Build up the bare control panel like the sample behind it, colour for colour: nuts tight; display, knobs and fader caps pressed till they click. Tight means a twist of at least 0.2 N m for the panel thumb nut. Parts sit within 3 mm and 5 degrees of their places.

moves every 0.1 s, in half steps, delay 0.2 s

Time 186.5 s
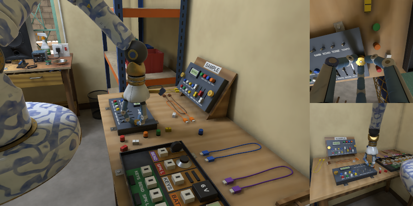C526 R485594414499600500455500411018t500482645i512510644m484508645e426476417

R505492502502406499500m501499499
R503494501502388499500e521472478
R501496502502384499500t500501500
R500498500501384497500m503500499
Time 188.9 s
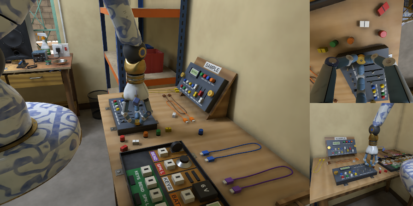C526 R484593414500600500405500531020t500481645i513509643m483508645e457460385

R498502501500388500500t500497501i506501503m498503501
R500506500500410500500t500503499i500499501m505499499
R500508500500438500500t500504499
R500508500500468500500i496498498m505497498
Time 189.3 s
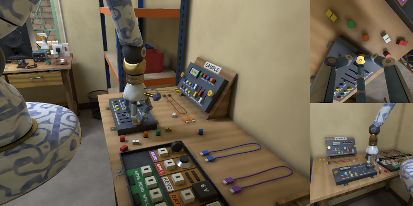C526 R484594414500600500414500449023t500479645i515509645m482509645e462461379

Rt500505499i495496498m505497498
R499504498t500506498i494495497m506497498
Ri493494497m507497497
Rt500507497i492494496m508496497
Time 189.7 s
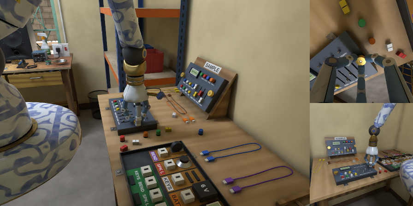C526 R484595414500600500427500431020t500481645i515509645m485508645e465462377

R498504501t500508497i491494496m509496496
R498504501500508500500t500509496i491493495m509495495
R500504500501548502500t500510496i489492494m510494495
R500504500501592502500e479496527
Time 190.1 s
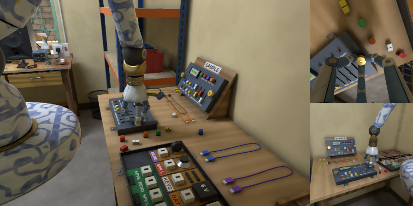C526 R484595414500600500427500432019t500481645i514509645m486509644e465462377

R500502500500612500500t500511495i487492493m510492494
R502502499500616500500t500512494i486492492m511491493
R502502499501618502500t500513494i485491492m512490493
R502502499501616502500t500513494i484490491m513490492
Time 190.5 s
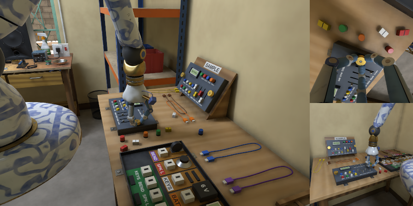C526 R484595414500600500400500490018t500482645i515508644m487509644e461461382

R502502499499616503500t500514493i484489490m514489491
R502502499499616503500e473502534
R504502498500618500500
R504502498500618500500
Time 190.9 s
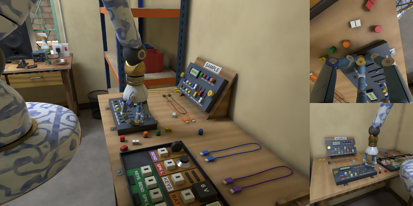C526 R484595414499600500427499569018t500482645i514508644m486509644e456461387

R504502498500616500500
R504502498500616500500
R502502499500618500500
R501502497501618502500t500513494i482490490m513487492
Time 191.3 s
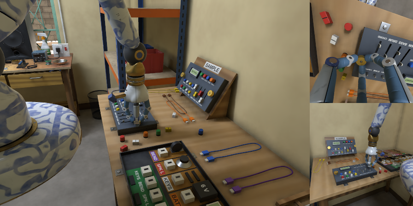C526 R485595414500600500504500600018t500483645i515508644m487510644e451461393

R502500499501616502500e468512532
R502500499500616500500i481492490m510485492
R500500500500618500500i479494489m508484492
R500502500500618500500
